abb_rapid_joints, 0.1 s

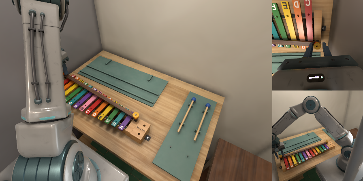R joints -34 42 28 93 -24 52 -114, 393 441 909, 0 -1 -100, -9 100 -1, 33. Torso joints 517. Camera 67 -213 1436, 58 36 -73, 53 -85 1
MoveAbsJ [-34.2,42.2,27.5,92.8,-23.8,51.6,-114.3], vmax, fine, tool0;
g_MoveTo 33.4;
Set_torso [517.2];

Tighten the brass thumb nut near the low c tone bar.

MoveAbsJ [-32.9,42.3,29.1,93.3,-24.8,51.2,-119.4], vmax, fine, tool0;
